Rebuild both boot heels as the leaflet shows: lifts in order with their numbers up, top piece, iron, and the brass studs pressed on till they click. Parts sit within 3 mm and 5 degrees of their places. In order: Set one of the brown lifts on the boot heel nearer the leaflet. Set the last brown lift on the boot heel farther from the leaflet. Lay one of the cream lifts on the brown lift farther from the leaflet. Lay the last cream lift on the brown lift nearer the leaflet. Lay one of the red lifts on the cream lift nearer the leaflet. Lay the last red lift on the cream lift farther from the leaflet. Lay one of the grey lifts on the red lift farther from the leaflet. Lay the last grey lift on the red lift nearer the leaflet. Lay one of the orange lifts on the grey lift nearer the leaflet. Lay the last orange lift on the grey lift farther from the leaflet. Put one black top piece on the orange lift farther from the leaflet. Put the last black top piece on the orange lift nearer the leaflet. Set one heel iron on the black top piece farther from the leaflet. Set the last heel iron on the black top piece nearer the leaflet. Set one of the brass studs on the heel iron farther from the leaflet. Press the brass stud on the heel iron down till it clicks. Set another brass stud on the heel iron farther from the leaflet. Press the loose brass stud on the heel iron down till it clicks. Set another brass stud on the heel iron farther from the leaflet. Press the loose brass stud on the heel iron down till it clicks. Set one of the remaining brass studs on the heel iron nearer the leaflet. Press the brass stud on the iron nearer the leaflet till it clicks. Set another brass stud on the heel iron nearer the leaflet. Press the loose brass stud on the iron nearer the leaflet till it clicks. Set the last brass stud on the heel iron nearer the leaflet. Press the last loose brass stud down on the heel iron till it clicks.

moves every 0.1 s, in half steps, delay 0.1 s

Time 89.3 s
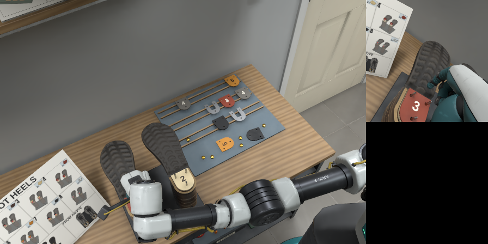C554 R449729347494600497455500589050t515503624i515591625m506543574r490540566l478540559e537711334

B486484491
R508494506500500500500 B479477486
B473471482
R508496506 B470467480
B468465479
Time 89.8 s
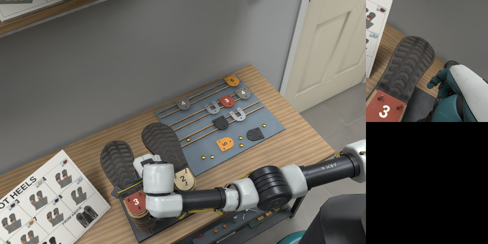C554 R458729364494600498458500591050t515503624i515591625m506543574r490540566l479539559e547711348

B468465479
B469466479
B474471482
B478476485
B485483490
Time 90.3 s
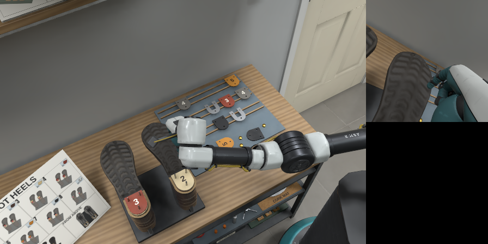C554 R480729396494600498466500594050t515503624i515591625m506543574r490540566l479539559e566711373

B493492495
hold
hold
hold
hold
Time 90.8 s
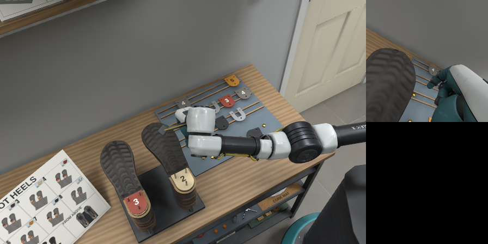C554 R484729402494600498467500594050t515503624i515591625m506543574r490540566l479539559e571710378

hold
hold
hold
hold
hold
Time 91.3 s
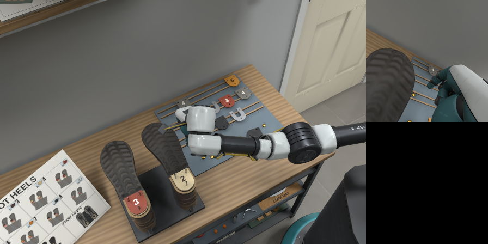C554 R485729403494600498467500595050t515503624i515591625m506543574r490540566l479539559e571711378

hold
R507488527500492500500t500502498i500496495
R511484559500480500500t500506492i500495494
R518488591500468500500i500495492
R526500605501458498500t500503494i500496493
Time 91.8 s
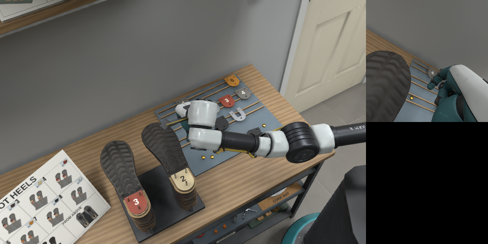C554 R485727409494600498461500592044t516506622i515586621m506543574r490540566l479539559e570714382

R534516613501448498500t500503496i500498498
R540532612502442499500m500500499r500500499
R544548604502440499500t499502496i500499497m500501500r499500500
R546556597504440499500t499500500i500499499m500500499r500500499
R549564593504440499500i500500499l500501499
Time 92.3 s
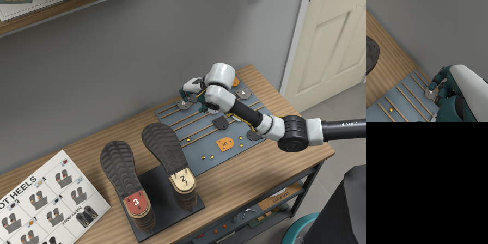C554 R494734437497600496424500565036t515512614i515582616m506544574r490540566l479539559e574734403

R551570586502440499500t500501500i500499500m500500501r501500500l500501500
R552576581502440499500t500501499i500499499m500500499r500500499
R554578579502442499500m500500499l500500499
R555580575502444499500l500500499
R556580572500444500500
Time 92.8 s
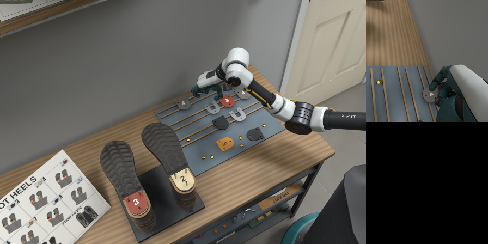C554 R507754461500600498401500517035t515512613i515581614m506544573r490540565l479540559e591749430

R558584570500446500500
R560582569500448500500t500500499i500501500m500500502r500500502l500499501
R559580565500450500500t501500500i500500499m500500501r500500501
R555572560501456502500m500500499
R546556548501468502500t500500499i500500499m500500501
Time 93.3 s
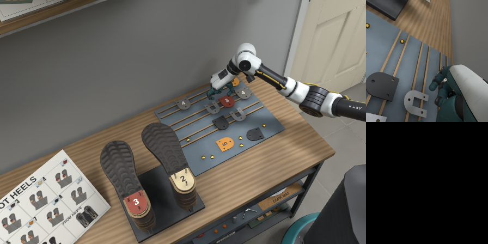C554 R521776480501600499405501469036t515512613i515582614m506543574r490540566l478539559e607750448

R535536532502478501500m500500501
R521516517502488499500
R512504505500494500500
R504498501
hold
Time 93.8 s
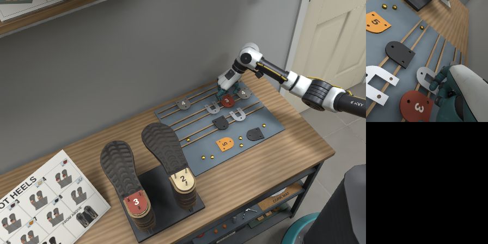C554 R529786488500600500412500452035t515512612i515582613m506543574r490540566l478539559e609747452

hold
hold
R502512493502500499500
R501528489
R502532491501500498500
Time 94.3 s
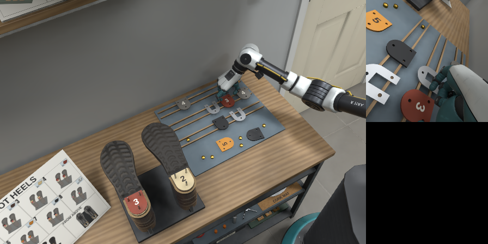C554 R529788488500600500412500452035t515512612i515582613m506543574r490540566l478539559e609747452

R502524493
R503516495
R503512497
R503504497
hold
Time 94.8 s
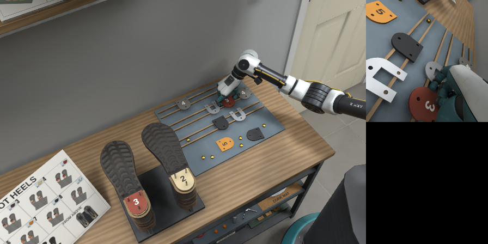C554 R529794488501600500412501452036t515512612i515582613m506543574r490540566l478539559e609749450

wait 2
Rt500503500i500496500m500500499
Rt501507500i501492499m500500497r500501498l501501498
Rt501510499i501489498r500500497
Rm500500497r500500497l501501497
R503496497m500500497r500500497
R503494497t501507499i501493499m500500497r500500497l500500498
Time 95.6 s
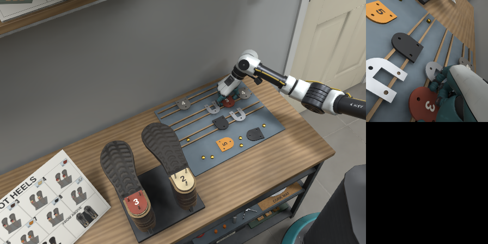C554 R529794487501600501412501452033t515514611i515580612m506544571r490540563l479540556e609749450

R503490497t501504500i501497500m500500497r500500497l500500498
R501484498
R501478498i500497499r499501499l500501499
R503472497
R503468497t499504499i500496499
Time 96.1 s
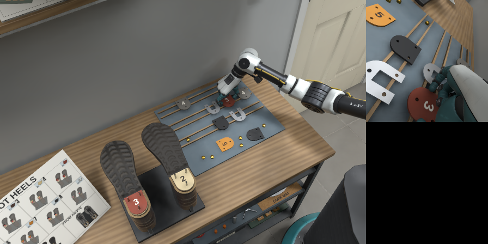C554 R528791487501600501412501452032t516515612i515579612m506544567r490541559l479540554e609748451

R503470497t500505499i501495499m500501499r500501499
R501478498t500506499i501494499m500501498l500500499
Ri501493498
Rt500507498m500500498r500501498l500500499
Rt500508498i501492498m500500498l500501499
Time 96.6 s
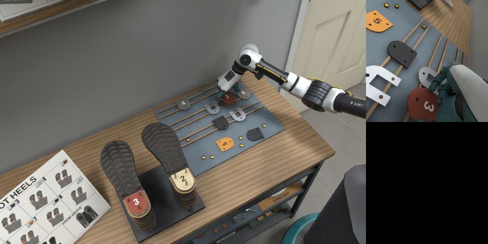C554 R529787488501600501412501452032t515515612i515579612m506545565r490542558l478541553e609747452

Rr500501498l500501498
R502492493
R495474474
R485454452
R477436428498500501500
R472426410
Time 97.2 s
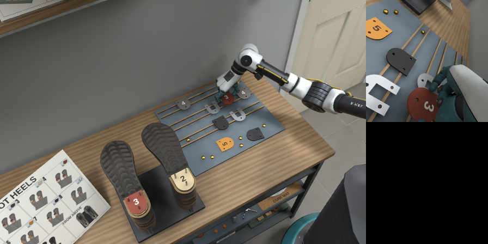C554 R527782483501600501412501452032t515515611i515579612m506545564r490543556l478542551e610749451

R468420401498502499500
R467420397
R467422397
R466422395498500501500
R464424396
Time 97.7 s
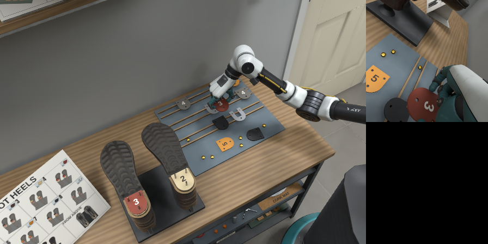C554 R518763458501600499412501453032t515515611i515579612m506545564r490543556l478542551e601751442

R464426396
R463426392498500499500
R463426392
R463430392
R461432392500502500500
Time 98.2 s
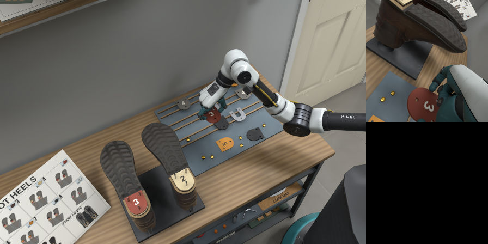C554 R508745431502600497412500453032t515515611i515579612m506545564r490543556l478542551e585746422

R461434390
R458436389
R456442388498500501500
R454450386
R452464389
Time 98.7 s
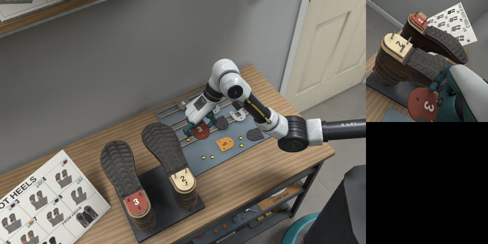C554 R497729402502600497411500454032t515515611i515579612m506545564r490543556l478542551e573732399

R452478395
R461502421498502501500
R471518454
R484518479
R494508491
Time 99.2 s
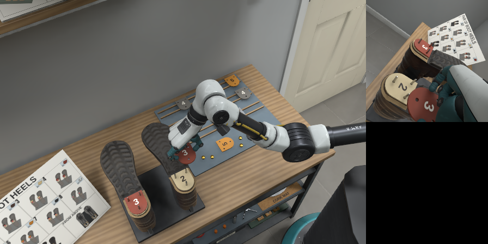C554 R486726380503600496411500455032t515515611i515579612m506545564r490543556l478542551e571721385

hold
hold
hold
R502500475
R500502452
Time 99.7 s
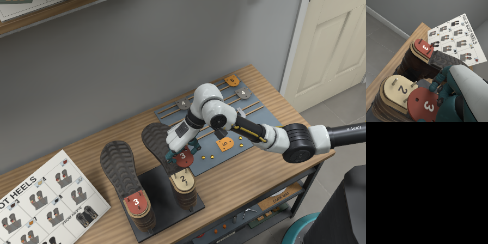C554 R485728379502600495411500455032t515515611i515579612m506545564r490543556l478542551e571721384

R499504440
R500504444
R501508458
R502514475
R501516489
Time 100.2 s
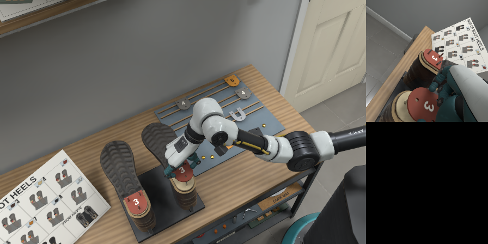C554 R484730367502600495411500455032t515515611i515579612m506545564r490543556l478542551e572721377

R503514495
R503514497
R503516497501500502500
R503524497503500503500
R503528497507500502500
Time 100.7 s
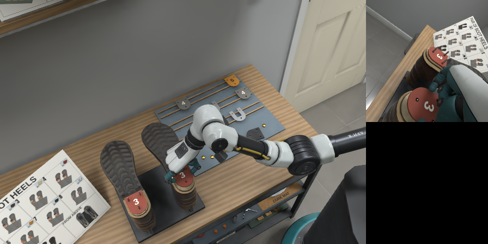C554 R484735366502600495411500455032t515515611i515579612m506545564r490543556l478542551e573725376

R501520498
R501504498502500501500
hold
hold
hold
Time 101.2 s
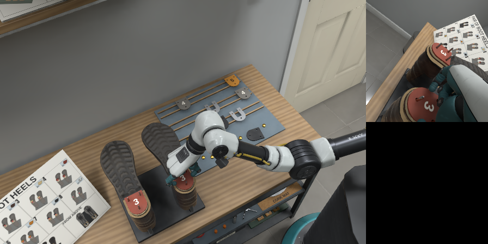C554 R484739366500600498411499455032t515515611i515579612m506545564r490543556l478542551e574728375

Rt500504499i501496499
R501494498t500500501i500499500
R503490497t500499503i500502504
R503488497t500496506i500505507
R503482497t500493510i500508511m500499503r500499502l500499501
R501476498t499491510i499508509m500499506r500499504l501497503
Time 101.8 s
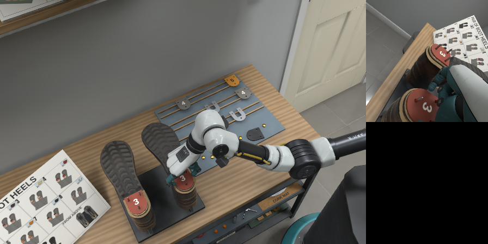C554 R484738365500600498411499455038t515512616i515583618m506544564r490543556l478542551e574728375

R502466499t501493506i500505505m500500506l500499504
R502460499t502497502m500500506r500499506l501499503
R504466499t500498500i500501500m500500505r500499505l500501504
R503480497t501499500r500499505
R503492497t499499500r500500502l500500503
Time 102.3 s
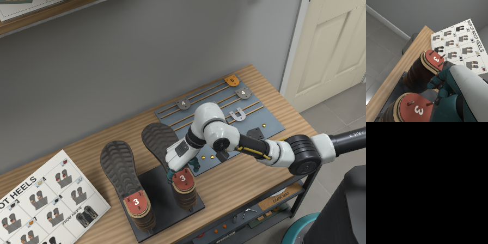C554 R484730366500600498411499455049t516503624i515591625m506543573r490541564l478540557e572722375

Rr500500501
hold
hold
R501478520t500504496i500494493l501499501
R503462545t500506492
R514460577i500496492
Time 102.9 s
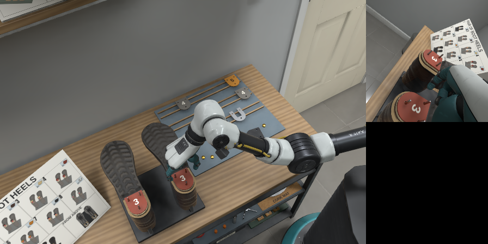C554 R484727368500600498411500455044t515506622i515586621m506544574r490540566l479539559e572721376

R528476598t500503493i500497492
R537494610500498500500t500503497i500499500
R544510612t500502498i500500501m500500499l500500499
R547522610i500499499m500500501l500501500
R551528607m500500499l500500499
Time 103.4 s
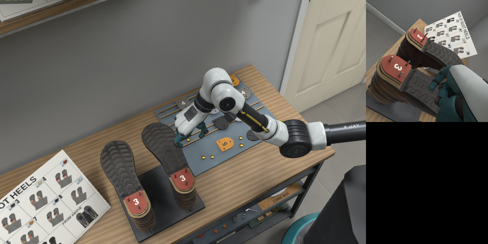C554 R492726395500600498411499454037t515511614i515583616m506544574r490540566l479539559e571725391

R552534602r500500499
R552538602l500500499
R551542600
R553544600502498499500
R555546597
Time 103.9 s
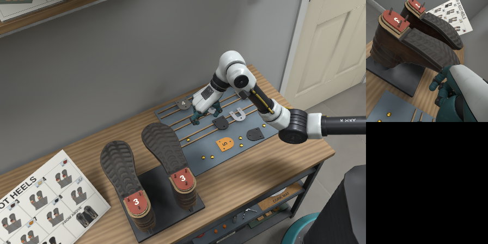C554 R505736423500600498411499454036t515511614i515581613m506544573r490540565l479539558e578739413

R555548597m500500501r500500501l500500501
R554548595
R554550595m500500499r499500500l501500500
R554552593m500500499r500500499
R554554593
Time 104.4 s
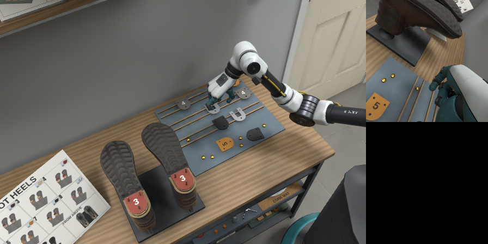C554 R519750449500600499412500453036t515511614i515581613m506544573r490540565l479539559e595749436

R555556591
R555556591
R554558589
R554558589
R554560589501498502500
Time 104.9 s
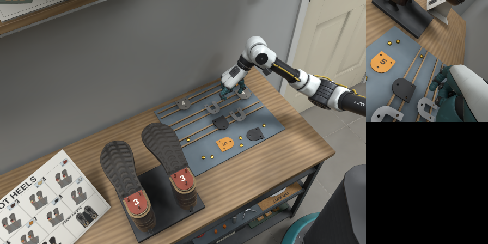C554 R532766473500600499412500453036t515511614i515582613m506544573r490540565l479539558e617749455

R554562589
R551562584
R549558576502500499500
R538546556
R529532538
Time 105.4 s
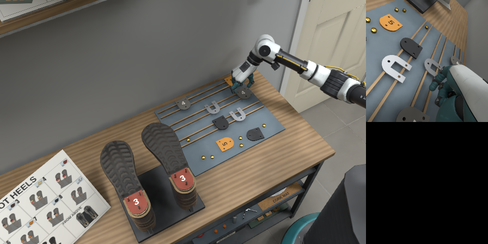C554 R545782495500600499412499452036t515511614i515582613m506544573r490540565l479539558e629745463

R515516519
R508506506
hold
R503496497
hold
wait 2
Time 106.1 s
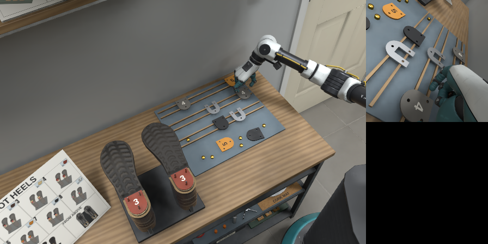C554 R548786499500600500412500452036t515511614i515582613m506544573r490540565l479539558e629745463

R501514496502500499500
R498528494
R498532494502498499500
R501522496
R501518496
R503512497
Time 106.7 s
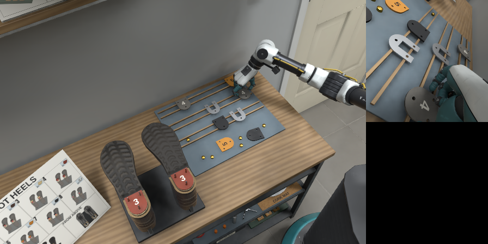C554 R547792499500600501413500451036t515511614i515582613m506544573r490540565l479539558e628747461

R501504498
hold
hold
hold
Rt500504499i501496499r500500499l500500499
Rt500507499i501493499m500500497r500500498l500500498
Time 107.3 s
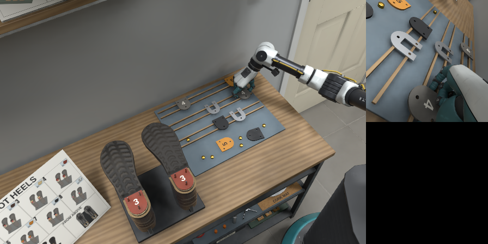C554 R547795499500600501413500451037t515511614i515582613m506544573r490540565l479539558e627748461

R503496497t500510498i501490498r500500497l500500497
Rm500500497r500500497
R503494497m500500497r500500497l501501498
R503490497t501509499m500500497r500500497l501501498
R501486498m500500497l500501498
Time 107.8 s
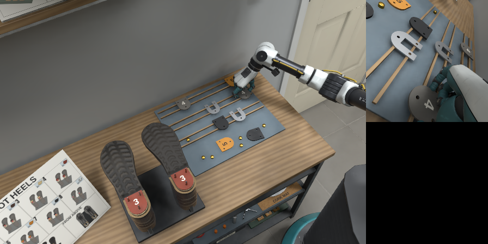C554 R547795499500600501413501451034t515513613i515580613m506544568r490540561l479540555e627748461

R501482498m500500497r500501497l500500498
R501476498
R503472497m500501498l500501498
R503470497m500501498r499501499
R503474497
